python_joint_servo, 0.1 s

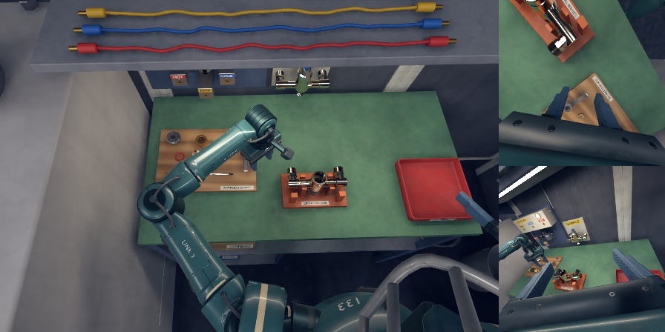R joints 36 57 9 144 -103 76 33, 392 -202 386, 79 54 -29, 53 -84 -12, 110. L joints 85 53 -80 95 -88 96 -88, 480 274 147, -4 -5 -100, -77 64 0, 48. Torso joints 420. Base. Camera 88 240 994, 40 7 -91, 19 -98 1
right.servo_j([0.626, 0.987, 0.166, 2.511, -1.793, 1.327, 0.571])
right.gripper.move(0.110)
left.servo_j([1.489, 0.930, -1.398, 1.653, -1.543, 1.680, -1.537])
left.gripper.move(0.048)
torso.move(0.420)
base.move(0.000, 0.000, 0.000)

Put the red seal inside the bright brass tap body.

right.servo_j([0.628, 0.987, 0.164, 2.511, -1.794, 1.328, 0.573])
left.servo_j([1.459, 1.035, -1.394, 1.600, -1.576, 1.649, -1.385])
